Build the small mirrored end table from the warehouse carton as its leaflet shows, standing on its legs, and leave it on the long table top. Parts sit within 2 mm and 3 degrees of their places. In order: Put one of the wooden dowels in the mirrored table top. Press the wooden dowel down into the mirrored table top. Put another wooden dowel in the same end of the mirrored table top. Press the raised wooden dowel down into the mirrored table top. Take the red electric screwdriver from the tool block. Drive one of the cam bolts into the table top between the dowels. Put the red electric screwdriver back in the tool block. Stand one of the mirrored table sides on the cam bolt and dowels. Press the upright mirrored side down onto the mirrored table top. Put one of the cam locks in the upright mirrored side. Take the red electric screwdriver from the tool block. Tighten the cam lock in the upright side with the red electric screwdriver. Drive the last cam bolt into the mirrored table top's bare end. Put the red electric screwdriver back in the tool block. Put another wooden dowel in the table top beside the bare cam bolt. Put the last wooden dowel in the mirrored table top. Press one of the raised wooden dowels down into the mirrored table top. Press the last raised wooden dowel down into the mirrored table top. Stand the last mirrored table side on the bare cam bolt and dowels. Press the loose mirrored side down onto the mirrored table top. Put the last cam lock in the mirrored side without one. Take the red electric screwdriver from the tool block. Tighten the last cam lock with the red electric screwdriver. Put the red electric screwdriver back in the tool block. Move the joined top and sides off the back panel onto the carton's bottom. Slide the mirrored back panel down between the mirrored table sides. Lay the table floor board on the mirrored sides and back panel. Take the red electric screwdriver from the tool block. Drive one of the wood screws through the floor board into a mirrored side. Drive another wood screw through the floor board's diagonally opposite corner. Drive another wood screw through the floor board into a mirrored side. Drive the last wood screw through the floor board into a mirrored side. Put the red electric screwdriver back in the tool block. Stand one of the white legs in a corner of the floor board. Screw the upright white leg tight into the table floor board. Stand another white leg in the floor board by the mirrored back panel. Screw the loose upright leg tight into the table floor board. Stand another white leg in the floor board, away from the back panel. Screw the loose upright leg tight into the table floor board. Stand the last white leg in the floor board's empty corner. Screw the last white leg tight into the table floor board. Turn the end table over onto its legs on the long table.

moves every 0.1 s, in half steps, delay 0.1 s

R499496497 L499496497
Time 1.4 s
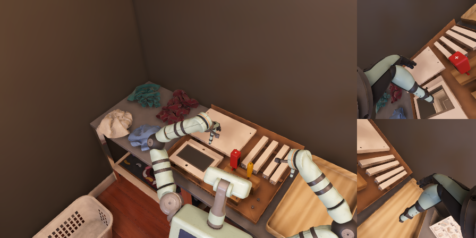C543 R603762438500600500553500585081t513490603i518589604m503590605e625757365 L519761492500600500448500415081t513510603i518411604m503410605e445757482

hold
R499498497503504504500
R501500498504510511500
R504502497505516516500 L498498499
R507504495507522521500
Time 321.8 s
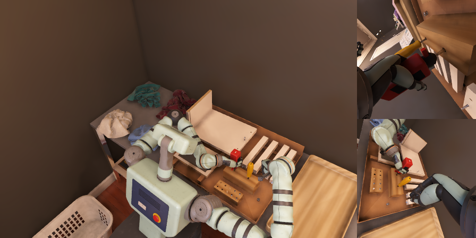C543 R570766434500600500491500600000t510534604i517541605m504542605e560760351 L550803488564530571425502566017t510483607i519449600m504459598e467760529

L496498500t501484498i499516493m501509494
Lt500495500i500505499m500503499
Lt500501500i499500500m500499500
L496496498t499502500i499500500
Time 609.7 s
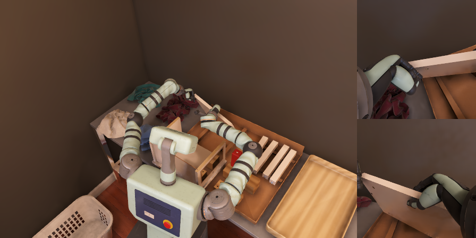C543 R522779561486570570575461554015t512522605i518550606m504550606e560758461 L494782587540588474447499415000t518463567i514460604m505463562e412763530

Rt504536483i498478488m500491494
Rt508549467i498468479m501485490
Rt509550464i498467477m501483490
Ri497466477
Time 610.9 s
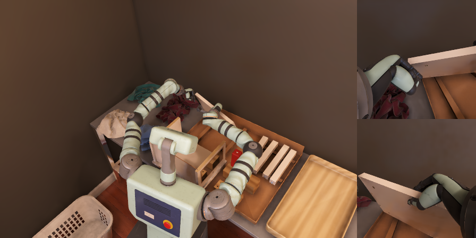C543 R526778563482572567577468555011t512525604i518548605m503549605e560757461 L495781587540588474447499416000t518463567i514460604m505464562e412762530

R532486516491500513500 L492498498m500499500
R531486518490498515500 L480496504m500499500
R533488519490498515500 L467494508
R535490520490500515500 L454490506
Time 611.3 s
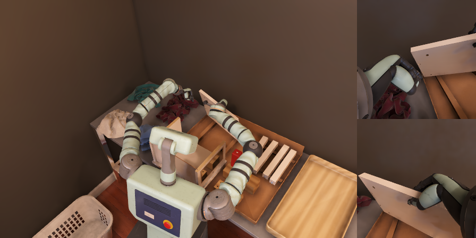C543 R532776567474575561580481558011t513525604i518548605m503549605e560756461 L491782588540588474447499415000t518463567i514460604m505463562e411763530

R535490520489500517500 L445484502
R531492518490500515500 L436474499
R528492516491500513500 L429468494
R525492512492500512500 L426466483
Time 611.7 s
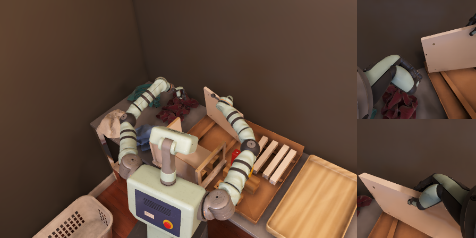C543 R539775572465576555581496558011t513525604i518548605m503549605e558756462 L479778589540588475447500415000t518463567i514460604m505463562e402762529

R520490510494500508500 L428468473e440482481
R512484504497500505500 L429472458
R504478496 L430476443
R502476492 L432476435
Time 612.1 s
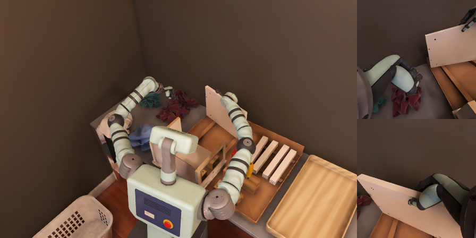C543 R543774575460576551581503559011t511525604i518548605m503549605e553755465 L463773583540588475447500415000t518463567i514460604m505463562e386758524

R502478492 L434476434
R503480490i497466476m501480488 L434476434
L435478437
L447482449
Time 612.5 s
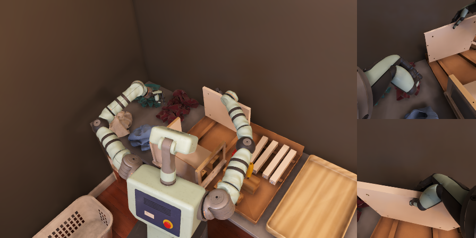C543 R543772575460576551581503559011t508526603i518547605m504551606e553754465 L448768569540588476447500415000t518463567i514460604m505463562e369754513

L462486463
L481492479
L494496490
Rt515547465
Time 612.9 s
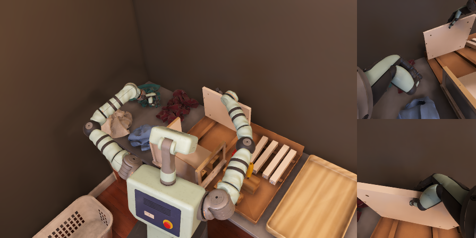C543 R543772575460576551581503559011t507526603i518547605m504551606e553754465 L442767563540588475447500415000t518463567i514460604m505463562e361749504

L500496496
hold
hold
hold
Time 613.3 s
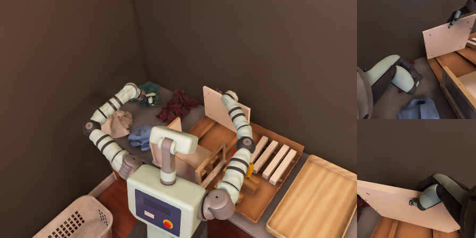C543 R543772575460576551581503559011t509526604i518547605m504551606e553754465 L442767563540588474447499415000t518463567i514460604m505463562e361749504

hold
R498490490t515548464 L500494496
hold
L499494493
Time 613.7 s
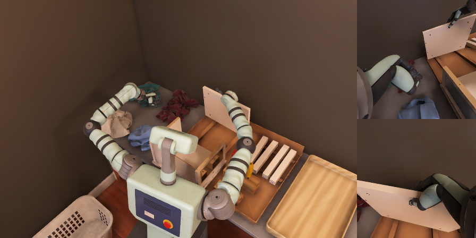C543 R543772574460576552581503559011t509525604i518547605m504551606e553754465 L442767563540588474447499415000t518463567i514460604m505463562e361749504

hold
hold
hold
hold
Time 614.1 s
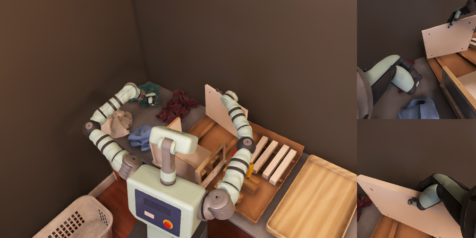C543 R543772574460576552581503559011t513525604i518548605m504549605e553754465 L442766563540588474447499415000t518463567i514460604m505463562e361749504

L500496496
hold
hold
hold
hold
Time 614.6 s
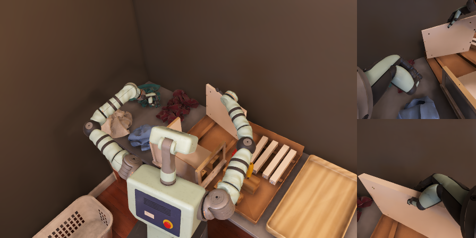C543 R543772574460576552581503559011t514525604i518548605m504548605e553754465 L442767563539588474447499416000t518463567i514460604m505463562e361749504

hold
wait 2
R497490487
R492490485499496502500
R487490480499492502500e507498495
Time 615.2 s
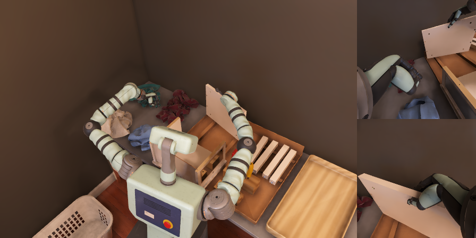C543 R542772574460576551581503559011t514525604i518548605m504548605e554754464 L442767563540588474447499416000t518463567i514460604m505463562e361749504

R481490475500490500500e513498491
R480488472500488500500e514500489
R478488471500488500500e513502491
R478490471500488500500e513504491
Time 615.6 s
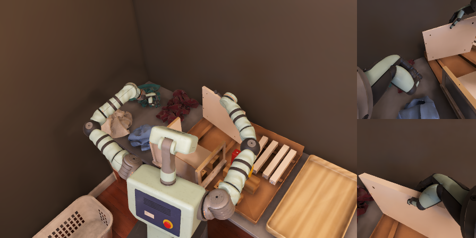C543 R538771570456576548576503565011t514525604i518548605m504548605e557754462 L442766563540588474447499416000t518463567i514460604m505463562e361749504

R478492473499488502500e512504493
R479490474499488502500e510502494
R479490474500488500500e510504494
R484488479502492501500e506502496
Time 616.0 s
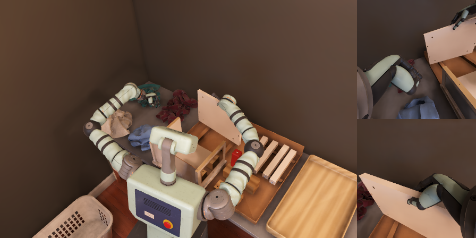C543 R532771565452576543569503572011t514525604i518548605m504548605e562754459 L442766563540588474447499416000t518463567i514460604m505463562e361749504

R490490484499494502500e500504500
Re495502502
hold
Rt509549464m501483490
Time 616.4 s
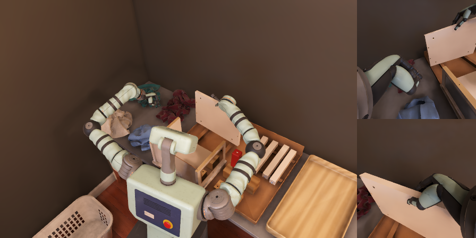C543 R531771563450576542567503574011t514525604i518548605m504548605e563754458 L442766563540588474447499416000t518463567i514460604m505463562e361749504

hold
R501492494
hold
hold
hold
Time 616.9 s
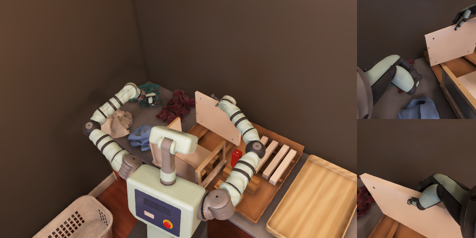C543 R531771563450576542567504574011t513525604i518548605m502548605e563754458 L442767563539588474447499416000t518463567i514460604m505463562e361749504

Rt501520495i499487493m502485488
Rt499513499m502484488
hold
Rt502518498i500491495m500488492
Rt505519498m500490493
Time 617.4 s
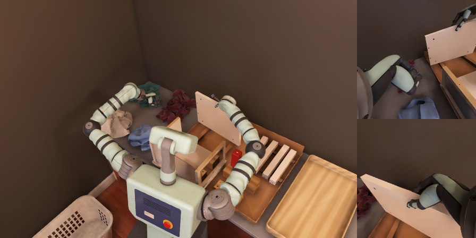C543 R531771563450576542567504574013t510519606i517544603m505544601e563754458 L442767563539588474447499415000t518463567i514460604m505463562e361749504

Rt506519498m500490493
hold
hold
hold
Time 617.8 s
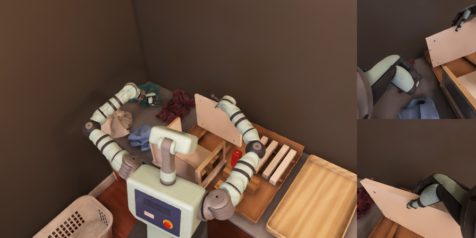C543 R531771563450576542567503574013t509518607i519544603m502544601e563754458 L442767563539588474447499416000t518463567i514460604m505463562e361749504

hold
hold
hold
hold
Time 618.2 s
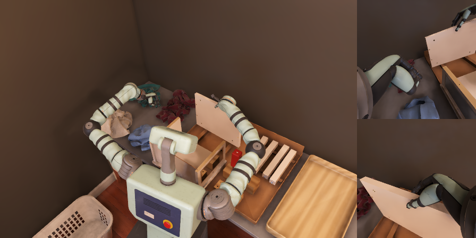C543 R531771563450576542567503574013t509518607i519544603m502544601e563754458 L442767563539588474447499415000t518463567i514460604m505463562e361749504

hold
hold
hold
R499492488500502500500
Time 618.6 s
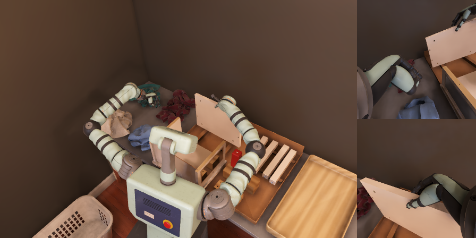C543 R531771563450576542567503574013t509518607i519544603m502544601e563754458 L442767563539588474447499416000t518463567i514460604m505463562e361749504

R500494482501502498500
R501494480501502498500
R500496478501502498500
R498496477501502498500
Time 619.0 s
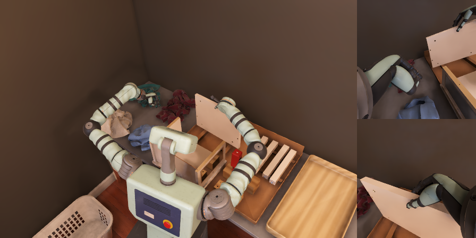C543 R531772561451576543568502573013t510518607i519544603m503544601e564754457 L442767563540588474447499416000t518463567i514460604m505463562e361749504

R499496479501502498500
R499498484
R500500487501500498500
R500504491
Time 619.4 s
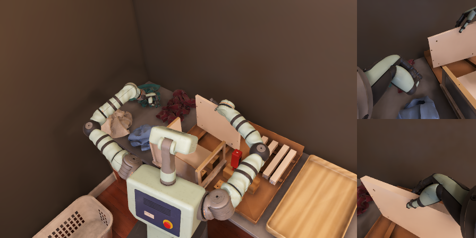C543 R530773558453576545569500572013t510518607i519544603m503544601e567755455 L442766563540588474447499416000t518463567i514460604m505463562e361749504

R501506494
R500508496
R502510496
hold
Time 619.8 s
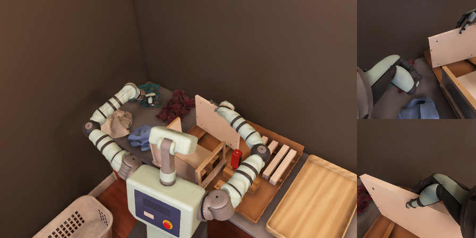C543 R530774557453576545569499572013t511518607i519544603m503543600e568756454 L441766563540588475447500416000t518463567i514460604m505463562e361749504

hold
hold
hold
hold
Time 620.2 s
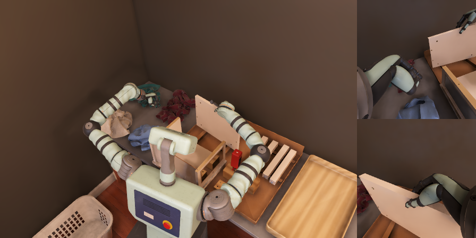C543 R530774557453576545569499572013t513518608i519544603m503543600e568756454 L441767563540588474447499415000t518463567i514460604m505463562e361749504

hold
hold
hold
hold
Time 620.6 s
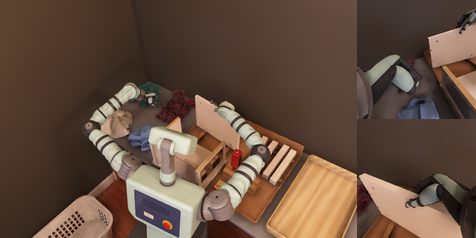C543 R530774557453576545569499572013t513518608i519544603m503543600e568756454 L441766563540588474447500416000t518463567i514460604m505463562e361749504

R500512500t501513499i499495498m501494496
Rt500503500i500499500m500498499
Rt500499500i500501500m500501500
Ri500502500m500502501
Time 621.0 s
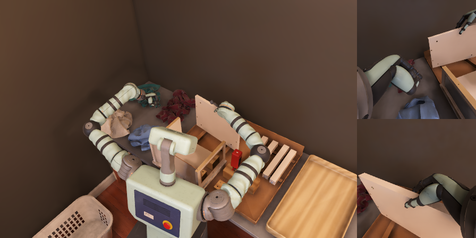C543 R530775557453576545569499572015t514516608i519544603m502543599e568756454 L441766563540588475447500416000t518463567i514460604m505463562e361749504

Rt499490499i498500500m501505504
Rt500516497i498487494m501498501
Rt503540488i498481488m501498498
Rt504546484i498476484m501488494
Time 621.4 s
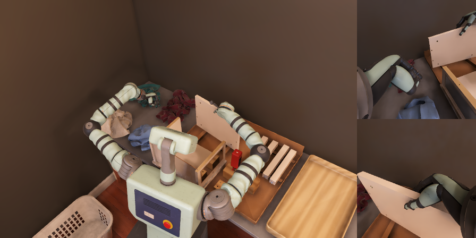C543 R530776558454576545569500572015t513516607i519542602m503545602e568757455 L442766563540588474447499415000t518463567i514460604m505463562e361749504

R500494496t504541483i496475485m501486495
R498494495500502500500t504538478i495469484m501480496
R495494491500504500500t503533483i496473487m501483496
R492494489499506502500t503528488i497479490m501488497
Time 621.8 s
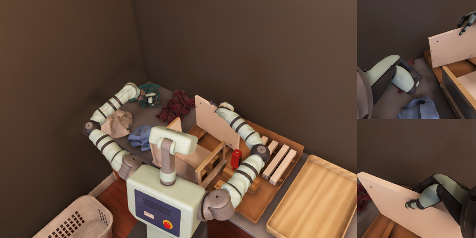C543 R530776557454576545570500571011t513515606i518539604m504539603e568756455 L442766563540588474447499415000t518463567i514460604m505463562e361749504

R492494489t503523493i498487493m500494498
R492494489499504502500t503516497i499493497m500498500
R493494492t503509499i500497499m501499500
Rt503507499i500497499
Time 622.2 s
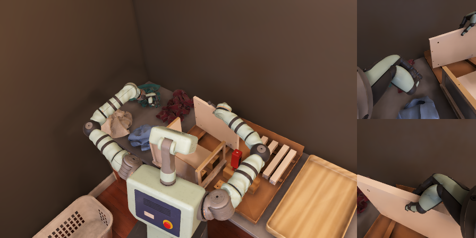C543 R528776556456576547573500568013t511512605i516537604m502538605e567755455 L442766563540588474447499416000t518463567i514460604m505463562e361749504

R499496497497500501500t502506500i501497499
Rt502505500i500498499
Rm500498499
Rt501505499
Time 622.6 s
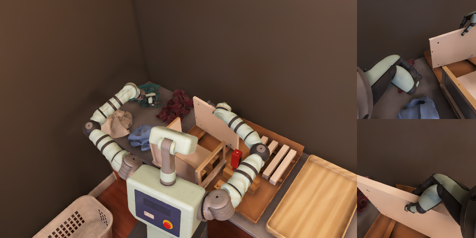C543 R528775556456577546573501568015t512510605i518536603m504538605e567755455 L442766563540588474447499416000t518463567i514460604m505463562e361749504

Ri499500500
hold
Rt502505500i500501500m500499500
R500496496t502506500i500499499
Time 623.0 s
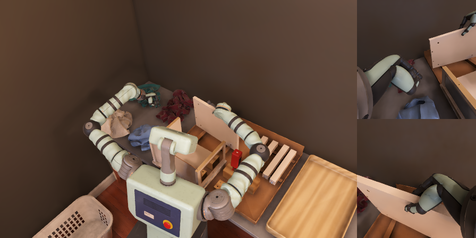C543 R528775556455577546573501568015t512510604i517537604m503538605e567755455 L442766563540588474447499415000t518463567i514460604m505463562e361749504

Rt504524496i499491496m501495497
Rt506542486i497481488m502489492
Rt509556470i495472477m502483487
Rt509555469i494470476m502482486
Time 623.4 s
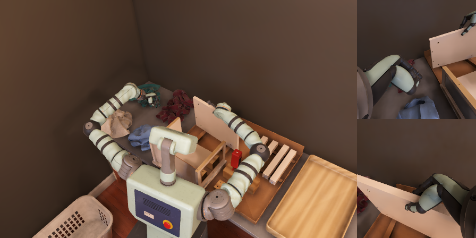C543 R528775556455577546573501568012t512513604i518536603m504538605e567755455 L442766563540588474447499415000t518463567i514460604m505463562e361749504

Rt509555468i494470475
Rm503481485
Rt509553470
Ri494469474m503480484
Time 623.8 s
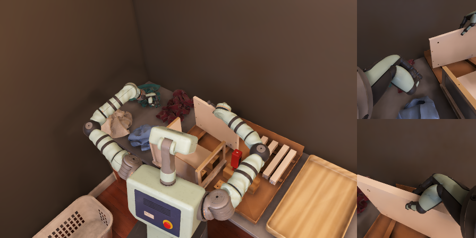C543 R528775556456577547573501568011t512514604i518537604m503538605e567755455 L442766563540588474447499416000t518463567i514460604m505463562e361749504

hold
hold
hold
R499496497
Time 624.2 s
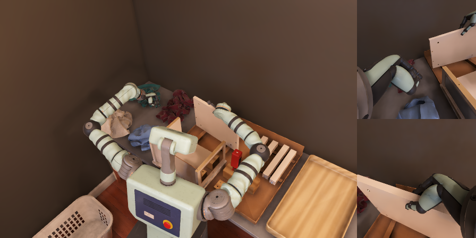C543 R528775556456577547573501568011t512514604i518537604m503538605e567755455 L442766563540588474447499416000t518463567i514460604m505463562e361749504

Rm503479483
hold
hold
R497492496 L500492496
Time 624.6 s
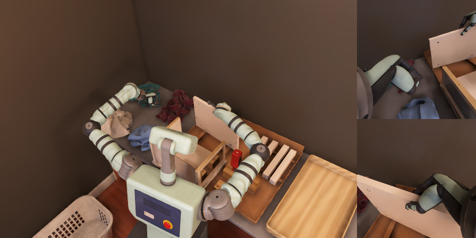C543 R528775556456577547573501568011t512514604i518537604m503538605e567755455 L442766563539588474447499416000t518463567i514460604m505463562e361749504

R497476496500500500500m503478481e492500503 L498478495e504498506
R496454494502500501500e484498501 L497460492503500499500e504488506
R498438490e479490498 L498446490e505480507
R502436487e476486499 L498446490e512480512
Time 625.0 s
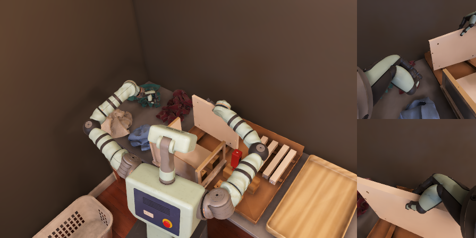C543 R527768556456576547573500568011t512514604i518537604m503538605e564754455 L441759563540588475447501416000t518463567i514460604m505463562e361745504

R504452491e472494502 L500460496e514488516
R504472500i494469473m503477480e471502504 L504476502e513490513
R504494502499500502500e478520505 L503496504497500501500e511500510
Re488520507 L502502501
